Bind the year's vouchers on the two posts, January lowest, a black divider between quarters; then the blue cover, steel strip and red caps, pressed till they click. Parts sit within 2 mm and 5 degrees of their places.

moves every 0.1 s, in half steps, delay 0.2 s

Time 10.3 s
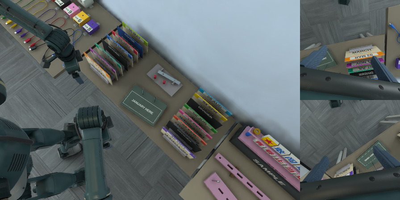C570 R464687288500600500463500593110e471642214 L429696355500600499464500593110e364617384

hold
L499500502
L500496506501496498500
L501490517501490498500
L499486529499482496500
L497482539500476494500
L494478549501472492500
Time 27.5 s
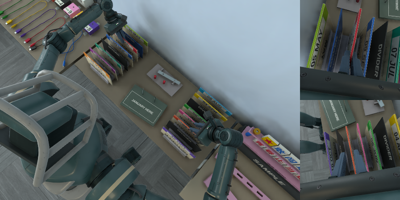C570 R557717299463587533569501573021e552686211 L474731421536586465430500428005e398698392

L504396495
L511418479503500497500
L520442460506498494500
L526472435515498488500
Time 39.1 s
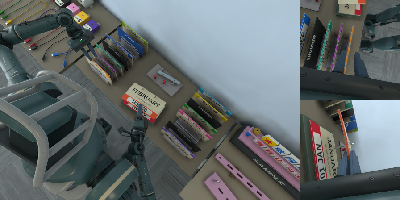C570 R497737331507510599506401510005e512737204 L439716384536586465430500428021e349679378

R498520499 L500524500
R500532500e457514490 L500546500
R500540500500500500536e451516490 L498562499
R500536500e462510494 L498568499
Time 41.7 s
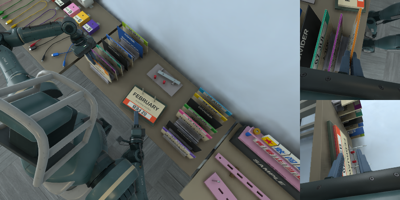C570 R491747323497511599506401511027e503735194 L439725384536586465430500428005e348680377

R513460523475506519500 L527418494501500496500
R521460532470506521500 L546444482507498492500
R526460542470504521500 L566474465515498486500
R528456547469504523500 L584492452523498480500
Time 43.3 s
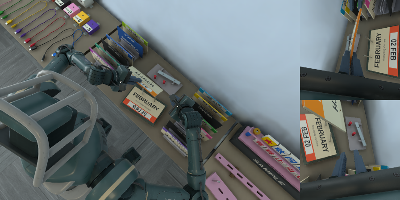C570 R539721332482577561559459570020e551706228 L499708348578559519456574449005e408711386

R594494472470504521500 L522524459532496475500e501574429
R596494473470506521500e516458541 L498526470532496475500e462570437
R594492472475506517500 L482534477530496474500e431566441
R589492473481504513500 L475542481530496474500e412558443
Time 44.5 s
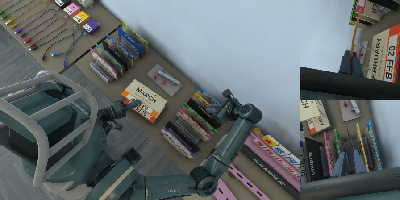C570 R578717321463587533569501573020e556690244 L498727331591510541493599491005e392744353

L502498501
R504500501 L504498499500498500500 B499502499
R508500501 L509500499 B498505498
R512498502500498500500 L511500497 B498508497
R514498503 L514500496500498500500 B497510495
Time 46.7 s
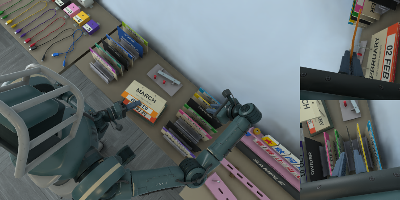C570 R578717321464587533569501573020e546687251 L498730331590509542494599491005e392747353

L500522500e482506484
L500516500e486506485
L500510500e491504490
L500502500
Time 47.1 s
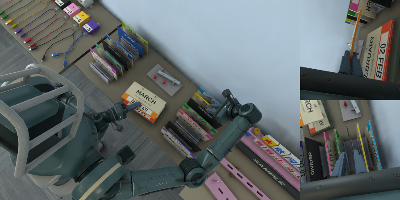C570 R578717321464587533569501573020e546687251 L498735331591509542494599491005e389748351

hold
hold
R500510500 L500508500
R500524500 L500520500e487504487
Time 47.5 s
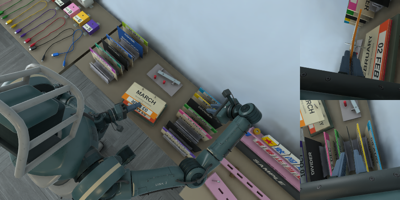C570 R578717321464587533569501573020e546687251 L498736331590509542494599491005e387748349

R503546499 L500534500
R503562499 L500540500500500500527
R500570500 L500538500
R499566502 L500526500
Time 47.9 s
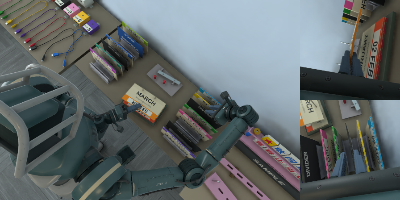C570 R578724321464587533569501573020e546689251 L498741331591509542494599490005e385749347

R500550500 L498514499
R500532500
R500516500
hold
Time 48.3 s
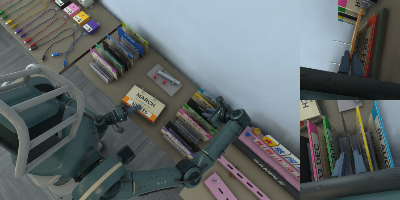C570 R578737321463587533569501573020e544695251 L498746331590509542494599490011e384749347

hold
R500498500500500500480
hold
hold
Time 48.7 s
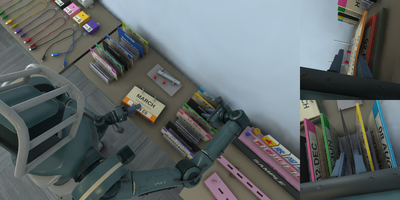C570 R578738321463587533569501573020e544696251 L498746331590509541494599490032e384749347

hold
hold
hold
L497500495500506500500
L493500489500512500500
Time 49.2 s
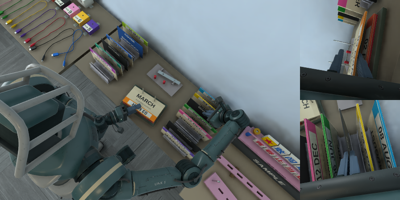C570 R578738321463587533569501573002e544696251 L498746331590509541494599490032e384749347

L487500483500520500500e474490521
L483500475500528500500e460488518
L482500473500532500500e455486514
L482500473500530500488e459486516
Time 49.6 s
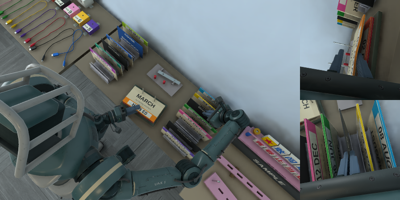C570 R578738321463587533569501573002e544696251 L496746329594510534493599491032e381748349

L484500478500524500500e470488513
R500498500 L488496485500518500500e482490511
R500482500 L496488492497510503500
R500460500 L501478498493502508500
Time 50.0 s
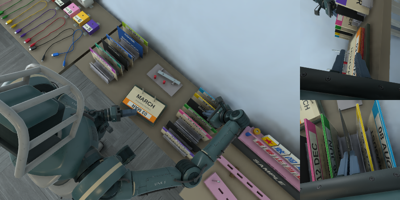C570 R578738321463587533569501573002e544696251 L492746323599510513491599492021e372745352

R500430500 L501466503489498515500
R500406500 L503460503483496520500
R498392499 L508456509482496521500
R496394501e507446511 L513456519480496523500e561490533
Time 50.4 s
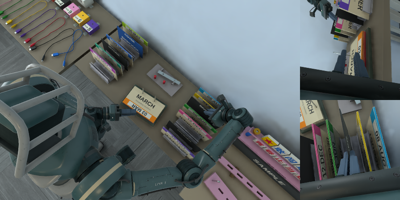C570 R578730321463587533569501573002e545693251 L492741322598516509485598488020e374744356

R483414507503498499500 L519456525479496525500
R466436512508498496500 L521456530479496525500
R444466515514498490500 L521458532480498523500
R427486518520498485500 L520460534482498521500
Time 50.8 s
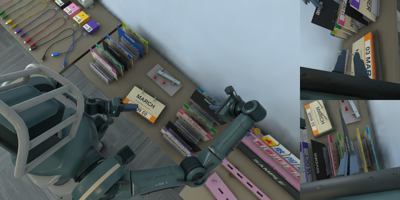C570 R576708322464587533568500573002e546683252 L494732326594534508470591473020e386742363

R411498521523498480500 L519460551482496523500e556464540
R401502524529496478500 L517458569480496523500e546452551
R397506524531496477500 L511462586479496525500
R396508526531496477500 L505468597479496525500
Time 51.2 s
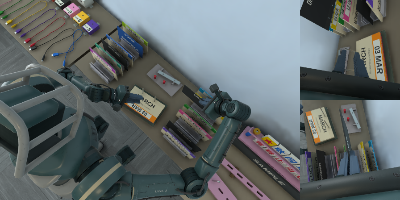C570 R562703325473586545567483573002e546689241 L499723335587550504455580460020e400736370

R400512528531496477500e487524458 L498476594480496523500
R399516529529494476500 L492490588479496525500
R401520530529494476500 L489498583479496525500
R401524532531496477500 L488500585479498525500
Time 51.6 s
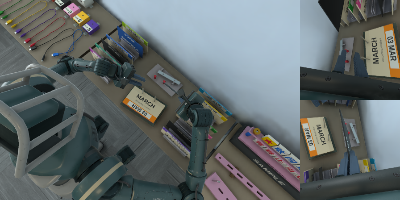C570 R540705331487577563559455567002e543696229 L500716355576565498444564448020e404726381

R401526532531496477500 L487502584480496523500
R403526531532496475500 L487500582480496523500
R418528525532496475500 L489500583479496525500
R437528517529496476500 L489500583479496525500
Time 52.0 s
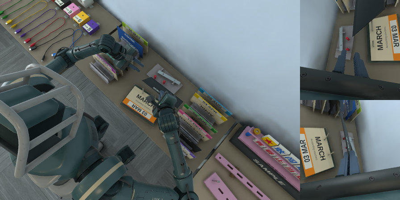C570 R518709337497562578547431556002e540704228 L497715373564576488436544438020e403719386

R460528506529496476500 L487502582482496523500
R479530495530496474500 L487502582485496520500
R488536485530496474500 L489500583489498515500
R488542479532496475500 L489500583492498510500
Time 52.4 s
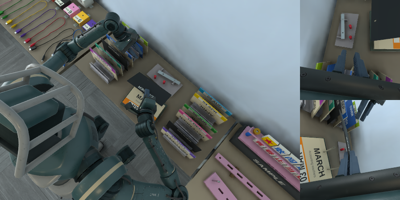C570 R503715341504542591531413539002e533718228 L495715391550584477431522431020e406711390

R487546475527498477500e439530429 L489500583496498507500
R484544473521498482500 L488502585
R484530473513498487500 L487502582
R482514473 L487502582
